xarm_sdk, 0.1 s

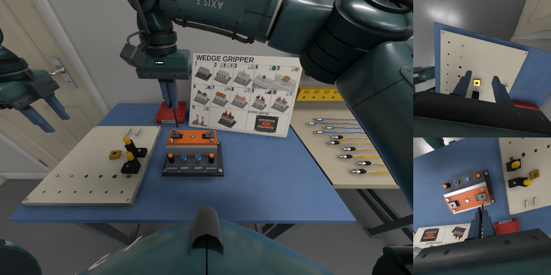R 440 91 1062, 3 0 -100, 6 100 0, 4. L 423 420 1016, 1 0 -100, 100 0 1, 46. Base. Head 0 43. Camera 112 0 1246, 73 0 -68, 0 -100 0
right.set_servo_cartesian([440.2, 91.4, 1062.4, -179.9, 1.7, 176.6])
right.set_gripper_position(32)
left.set_servo_cartesian([422.6, 419.9, 1016.3, 179.5, 0.0, 89.9])
left.set_gripper_position(358)
base.move(0.0, 0.0, 0.0)
head.move(0.1, 43.0)

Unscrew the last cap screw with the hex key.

right.set_servo_cartesian([441.9, 76.8, 1065.2, -179.7, 1.3, 149.1])
right.set_gripper_position(0)
left.set_servo_cartesian([422.8, 420.3, 1016.3, 179.6, 0.0, 89.9])
base.move(-0.1, 0.0, 0.0)
